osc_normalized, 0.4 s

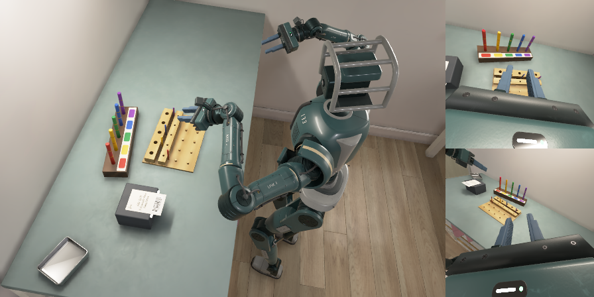R 391 -206 348, 67 68 -30, 73 -53 44, 30. L 507 247 292, 87 2 -49, 9 -99 13, 30. Base. Camera 46 963 1219, 23 -56 -80, -88 -47 7

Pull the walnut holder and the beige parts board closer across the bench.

[0.434, 0.215, -0.280, 0.216, 0.575, -0.439, 0.45, -0.009, 0.037, -0.005, 0.146, 0.076, 0.140, 0.46, 0.000, 0.000, 0.000]
